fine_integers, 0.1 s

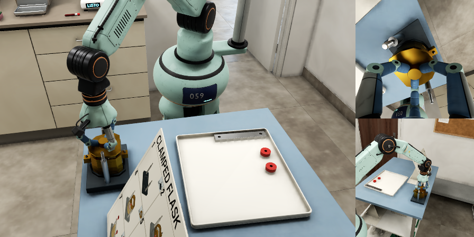R 441 -387 101, -1 0 -100, -89 -46 1, 22, tips 0 -20 132, 17 9 132, -16 9 132. Base. Camera 1155 -324 693, -79 17 -59, 21 98 -1
44096,-38708,10052,26854,-16238,-70,2204,0,-1951,13201,1682,930,13180,-1579,931,13200,0,0,0

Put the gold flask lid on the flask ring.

43964,-38727,9852,26786,-16518,-65,727,0,-583,12217,-318,-70,11680,383,-230,11537,-11,-3,0
